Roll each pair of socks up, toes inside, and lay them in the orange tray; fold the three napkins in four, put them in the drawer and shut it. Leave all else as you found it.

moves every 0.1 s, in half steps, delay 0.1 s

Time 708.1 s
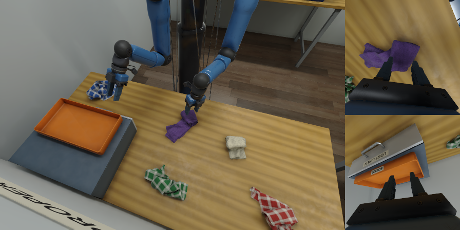C557 R424658380463579451580500439040e483663457 L522702386484599493590517540050e575660454

L500498500
hold
L500500500
L502502501499502502500
L504502501499506504500
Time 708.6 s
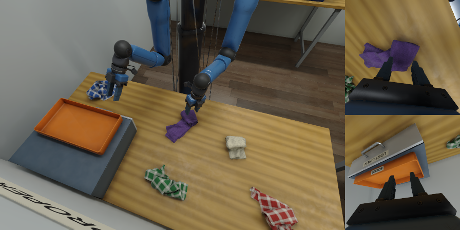C557 R424658380463579451580500439040e483663457 L522702386484599493590517540050e576660454

L508504502498512506500
L512508503498518508500
L515512504498520508500
L513516504496518507500
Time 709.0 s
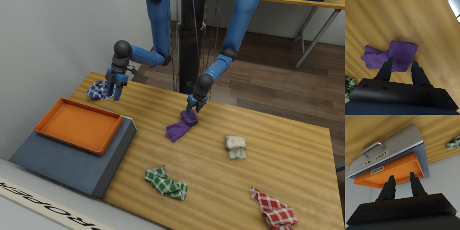C557 R424658379463579451580500439040e483663457 L524703386480598494593521531050e578661456

L510520503496512505500
L506524502499508504500
L502528501
L500530500
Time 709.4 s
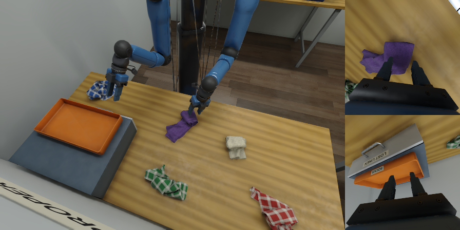C557 R424658380463579451580500439040e483663457 L526708386475597494594526521050e580662459

L500528500
L500524500
L501516502
L502510501
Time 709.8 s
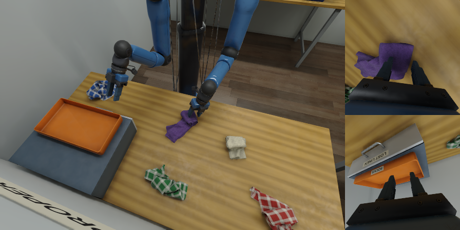C557 R424658379463579451580500439040e483663457 L526714386474597494594526521050e580662459

L500504500
hold
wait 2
L500502500
L500506500
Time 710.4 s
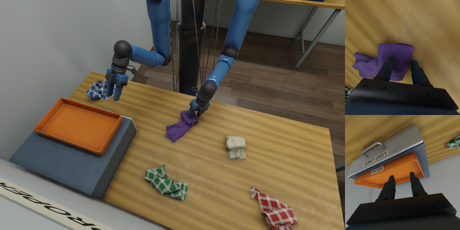C557 R424658379463579451580500439040e483663457 L526715386474597494594526521050e580662459

L500508500
L500506500
hold
hold
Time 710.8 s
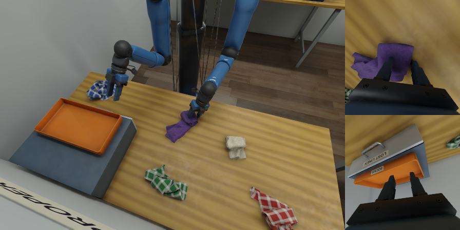C557 R424658379463579451580500439040e483663457 L526717386474597494594526521050e580662459

L499502502500500500497
L498504501
L496502499500500500494
L494500498
L494500500500500500494
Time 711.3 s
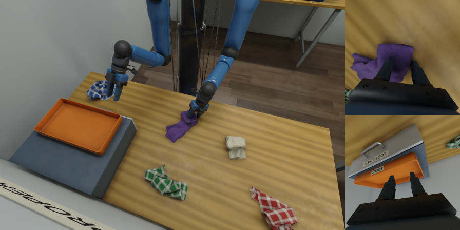C557 R424658380463579451580500439040e483663457 L525717386474596494594526521049e580662459

L494500500500500500494
L494502498
L494502498500500500494
L494502498
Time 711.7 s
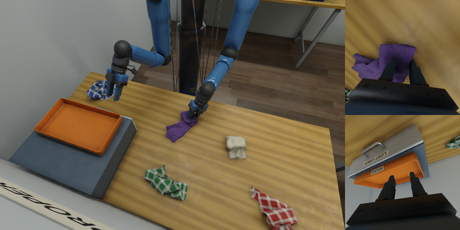C557 R424658380463579451580500439040e483663457 L524717386474596494594526521038e580662459

L496504499501500498495
L496504499
L496502499500500500495
L494502498
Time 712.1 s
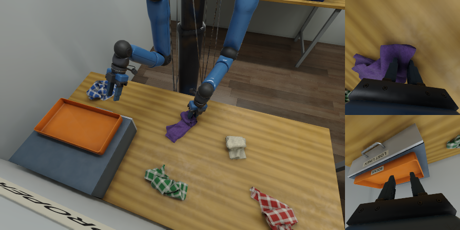C557 R424658380463579451580500439040e483663457 L523718386475597494594526521028e579661458

L494504500500500500494
L494504500
L496504499502500501495
hold
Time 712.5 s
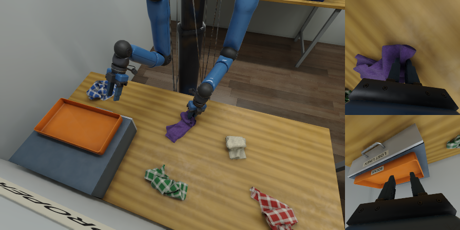C557 R424658380463579451580500439040e483663457 L522718386474596493594526521018e579661457

L499506502501500498495
hold
L499504502501500498497
hold
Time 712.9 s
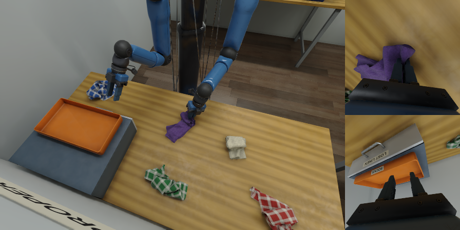C557 R424658380463579451580500439040e483663457 L521717385475596494594526521010e578661457

L502506501502500501500
L502506501
L501506502500500500497
L499504502501500498504
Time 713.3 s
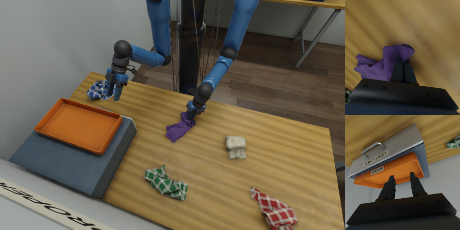C557 R424658380463579451580500439040e483663457 L521717385474596494594527521008e578661457

hold
L502506501502500499504
hold
hold
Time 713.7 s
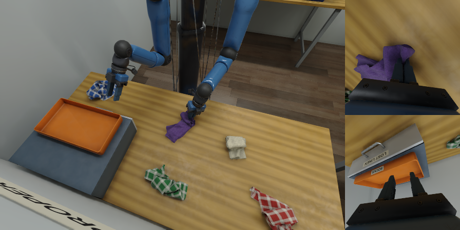C557 R424658380463579451580500439040e483663457 L521717385475597494594526521007e578661457

hold
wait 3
L500498500501498498500
L502496501502496494500
L501488502503494488500
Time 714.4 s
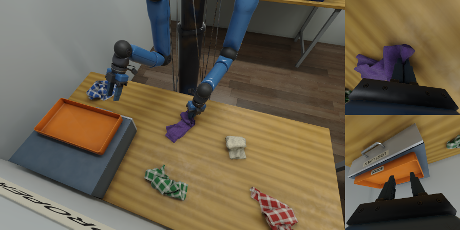C557 R424658380463579451580500439040e483663457 L521717385475597494594525522007e578661457

L501478502505492483500
L502470501506488481500
L501470502508486479500
L500472500508484479500
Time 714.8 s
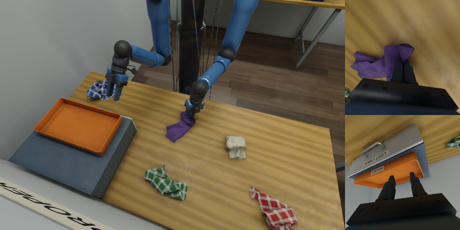C557 R424658379463579451580500439040e483663457 L522712386488599496595513530007e575660454

L500476500508482479500
L498478499510482480500
L498480499509482482500
L494484498509480482500
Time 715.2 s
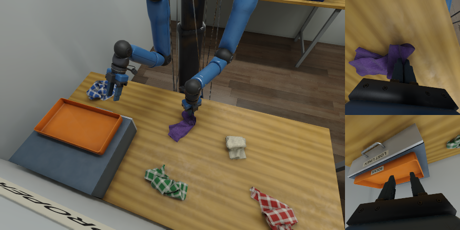C557 R424658379463579451580500439040e483663457 L521707386503600503591496542007e569658448

L490490493509480484500
L484496485508480486500
L478504481508478486500
L475508478508478486500
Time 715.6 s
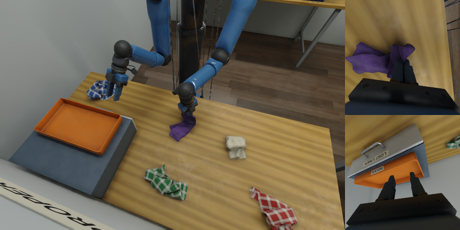C557 R424658380463579451580500439040e483663457 L519705384514598511582482555007e562653440

L476508476508478488500
L475512478507480491500
L477516479507482491500
L480516482506486493500
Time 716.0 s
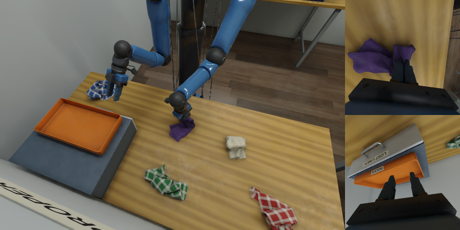C557 R424658379463579451580500439040e483663457 L513708379521596519570472566007e553644430

L484514485505490497500
L488512490502492499500
L493508494
L499504498500498500500
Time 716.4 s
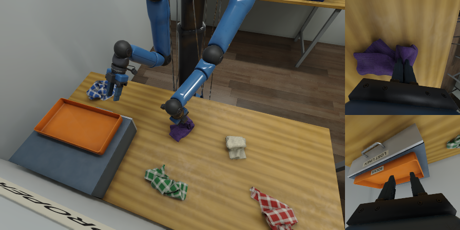C557 R424658379463579451580500439040e483663457 L510711376522595524564467569007e546635422

L500500500
hold
hold
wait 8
L499500498
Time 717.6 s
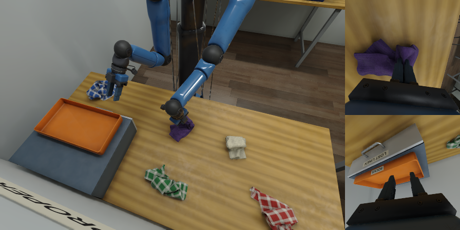C557 R424658379463579451580500439040e483663457 L510711376522595524564468570007e546634421

L497498497498500499500
L495498494498500501500
L493498494495500503500
L491498489494500505500
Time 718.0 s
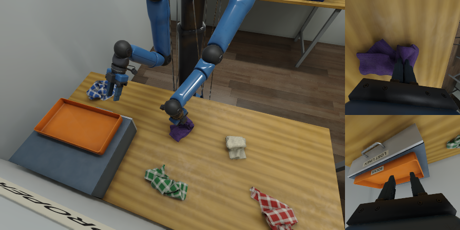C557 R424658379463579451580500439040e483663457 L509711375521595523564469570007e546634421

L489500488494500505500
L491500489494500505500
L492502491
L493502494497500503500
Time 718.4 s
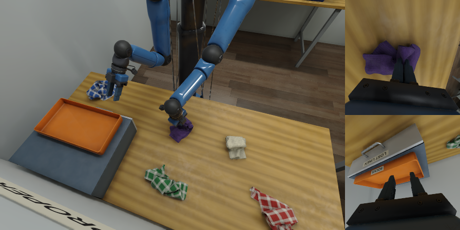C557 R424658379463579451580500439040e483663457 L507711372518597519565474571007e546634421

L495500494497500503510
L497500495497498503503
L495496494495498503515
L493496494494500505500
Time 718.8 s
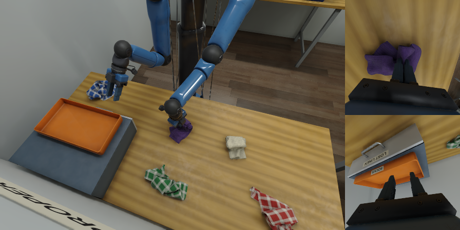C557 R424658379463579451580500439040e483663457 L506711371516597517565477572007e546634421

L493496494494500505526
L492494491494500505500
L491496489494500505512
L489498488494500507500
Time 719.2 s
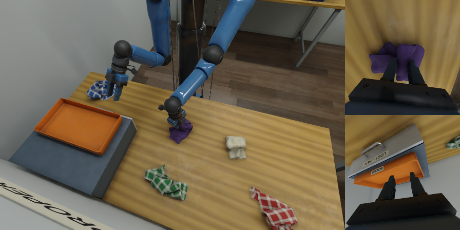C557 R424658379463579451580500439040e483663457 L504710369512598513566482573040e547636422

L489498488494500507509
L489498488494500507500
L489498488494500507503
L489498488494500505500
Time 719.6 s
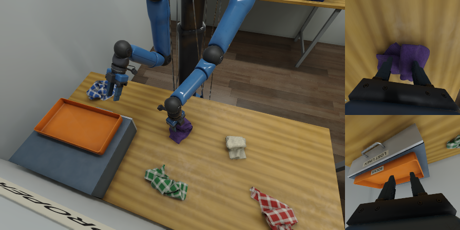C557 R424658379463579451580500439040e483663457 L502710367508599508567489573056e547636422

L489496488494500505500
L491490489494500505500
L492486491492500506496
L497478497491500508500
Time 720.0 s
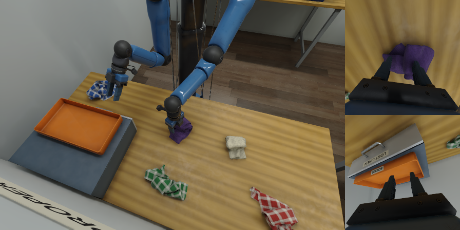C557 R424658379463579451580500439040e483663457 L499708364504600504567494574056e547636422

L503472505491500508494
L515472515491500508500
L522476523491500510500
L529486531489500509500
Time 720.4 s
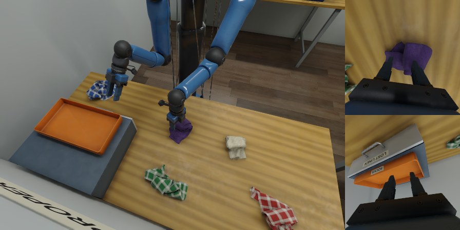C557 R424658379463579451580500439040e483663457 L501703366497600497567504574050e552643428

L531494536489500509500
L532496534491500508500
L529498529494500507500
L519500520494500505500
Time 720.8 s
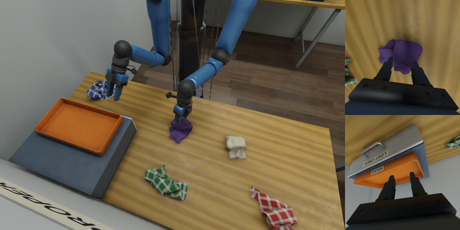C557 R424658380463579451580500439040e483663457 L508701373491599489567514573050e562653440

L511500513
L505500506
L501502502500500500500
L500500500
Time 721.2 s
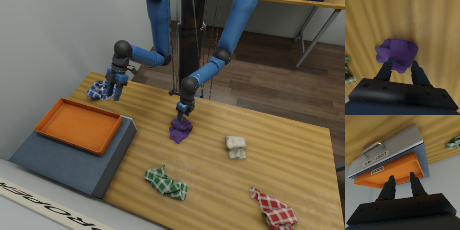C557 R424658380463579451580500439040e483663457 L510701375489599487566517573050e566656444

hold
hold
hold
R506502500502498501500 L509496498
R515504500502494501507 L520494495500502500500
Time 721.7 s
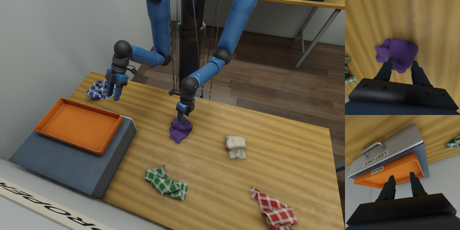C557 R424658379463579451580500440040e483663457 L510701375489599487566517573050e566656445

R527508499504486501500 L538490490499506498500
R538512496505478504513 L556484485497508497496
R549516495507474504500 L570480481495508496500
R555518497507470504515 L578478481495508494494
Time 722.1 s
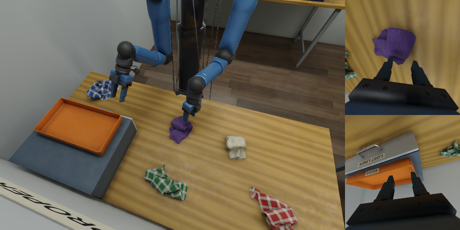C557 R430661379468580449587503450052e485663460 L520698373490598486570517569050e569657445

R557518498508468502500 L581476480495510494500
R557520498510468503507 L581476478495510494500
R556520495509470505500 L581476478495510494500
R556520495508470502506 L581478480495510494497
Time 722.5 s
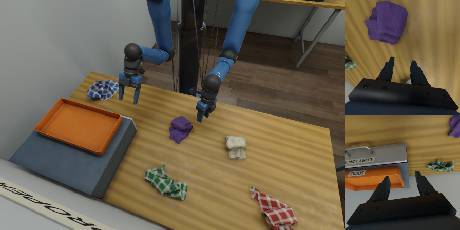C557 R443665378477583448596509472067e487662466 L537693368492598483575517564044e575658447

R557520498508470502500 L581476480495510494500
R556520500510468503506 L583476480497508495500
R557522498510468503500 L583480480498508493500
R559524496510470503503 L584486483498508493500
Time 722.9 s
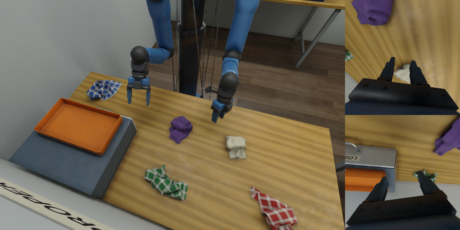C557 R455669378487585450599512496079e487662470 L556688364494598481580516558041e580659447

R561528497513472504500 L584488484498506493500
R566530496515472504500 L585490485498504493500
R566532496517474505500 L585490485498504493500
R566534496517474507504 L587490487498506493500
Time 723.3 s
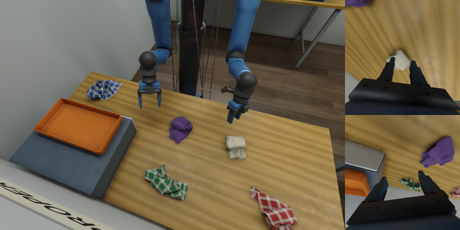C557 R469676377494590457597515518082e485662471 L574686360498598479584513553041e584659446

R568534497517474505500 L587490487498506493500
R568534497517474505500 L585490485498504493500
R568534497517474505500 L585490485500504494500
R566534496517474505505 L587492487500506494500
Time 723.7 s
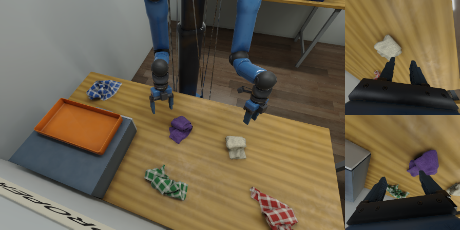C557 R484684376497595468591516539086e481662467 L593683357501598478586510550041e589658444

R565534498519474506500 L587492487498506491500
R565532498519474506500 L585490485498504491500
R564532495517474505500 L585490487498504493500
R559534496515476504500 L585490487498504493500
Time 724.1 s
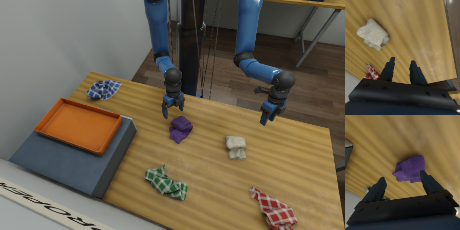C557 R498691376497598481580513558091e481663459 L612682354505597477589506546041e594657440

R549536495513482506500 L578492489500504494500
R539538495510488507500 L567492490499504496500
R524536495507492506500 L546494492499504496500
R514532496503496505500 L526496495
